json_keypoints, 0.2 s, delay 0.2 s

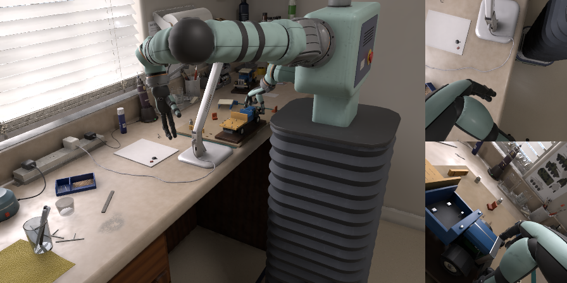R 348 -199 64, -1 0 -100, 100 -5 -1, 49, tips 13 -2 105, 13 82 106, 5 37 53. L 300 398 231, -71 41 -57, -49 29 82, 81, tips 13 10 103, 18 -89 104, 3 -90 105. Base. Camera -273 1112 612, 49 -76 -43, -85 -52 -4
{"right": {"points": [349.3, -199.2, 183.5, 313.9, -197.8, 63.8, 382.8, -201.1, 63.3], "thumb": [13.1, -2.0, 104.7], "index": [12.8, 81.9, 105.6], "middle": [5.3, 37.4, 53.0]}, "left": {"points": [385.6, 348.8, 299.4, 275.4, 412.5, 272.4, 324.9, 383.6, 189.7], "thumb": [12.7, 10.3, 103.3], "index": [17.8, -89.0, 104.3], "middle": [3.5, -89.5, 105.2]}, "base": [0.0, 0.0, 0.000]}

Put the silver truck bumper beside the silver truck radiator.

{"right": {"points": [349.2, -199.6, 179.5, 321.5, -198.6, 59.7, 375.2, -201.2, 59.3], "thumb": [14.5, 9.9, 105.7], "index": [13.0, 71.8, 107.0], "middle": [5.3, 37.0, 53.2]}, "left": {"points": [385.6, 348.8, 299.4, 275.3, 412.4, 272.5, 324.8, 383.5, 189.8]}, "base": [0.1, -0.1, 0.000]}
